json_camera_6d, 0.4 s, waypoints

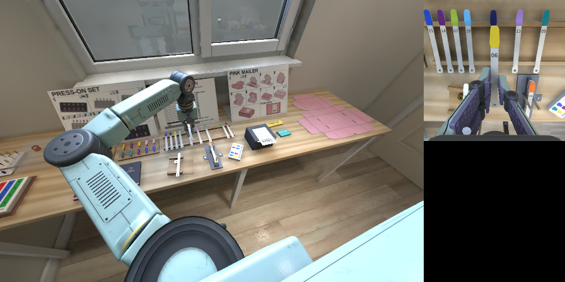R -108 -48 696, 0 67 74, 96 -19 18, 10. Base. Camera 589, 0 -67 -74
{"arm": {"position": [-0.108, -0.048, 0.696], "rotation": [-0.263, -0.719, 0.644, 0.965, -0.194, 0.178], "gripper": 0.010}, "base": [0.000, 0.000, 0.000]}

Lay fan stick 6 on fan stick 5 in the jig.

{"arm": {"position": [-0.010, 0.006, 0.648], "rotation": [-0.263, -0.714, 0.648, 0.965, -0.195, 0.176], "gripper": 0.006}, "base": [0.000, 0.000, 0.000]}
